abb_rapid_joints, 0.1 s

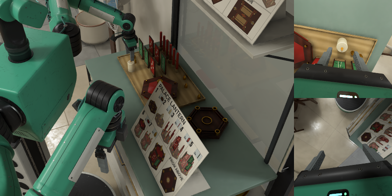R joints 98 46 -64 116 -69 115 -104, 456 -207 1309, 0 0 -100, 0 100 0, 110. L joints 85 128 -111 116 81 -66 30, 170 659 955, -1 0 -100, -64 77 1, 62. Torso joints 744. Base. Camera 733 -708 2064, -23 68 -70, 95 31 -2
T_ROB_R: MoveAbsJ [97.9,46.1,-63.9,116.4,-69.3,115.4,-103.8], vmax, fine, tool0;
T_ROB_R: g_MoveTo 110.0;
T_ROB_L: MoveAbsJ [85.0,127.6,-111.1,116.1,81.0,-66.3,29.8], vmax, fine, tool0;
T_ROB_L: g_MoveTo 61.7;
Set_torso [743.9];
Set_base [0.0,0.0,0.0];

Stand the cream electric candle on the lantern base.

T_ROB_L: MoveAbsJ [85.0,127.2,-111.9,115.7,80.7,-65.7,30.0], vmax, fine, tool0;
Set_base [0.1,-0.1,0.0];
